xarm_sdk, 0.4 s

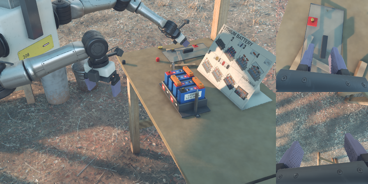R 597 -154 1218, 5 6 -100, 100 6 5, 94. L 482 806 942, 34 60 -72, 81 -58 -11, 36. Base. Camera 1184 -848 1843, -44 68 -58, 85 52 -3
right.set_servo_cartesian([596.9, -154.2, 1218.2, 177.0, -3.1, 93.6])
right.set_gripper_position(850)
left.set_servo_cartesian([482.4, 805.8, 941.8, -171.6, -43.2, 48.6])
left.set_gripper_position(326)
base.move(0.0, 0.0, 0.0)

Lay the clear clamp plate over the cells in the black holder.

right.set_servo_cartesian([597.1, -154.5, 1218.2, 177.0, -3.1, 93.6])
left.set_servo_cartesian([501.5, 825.4, 904.3, -171.8, -42.7, 49.2])
base.move(0.1, -0.1, 0.0)
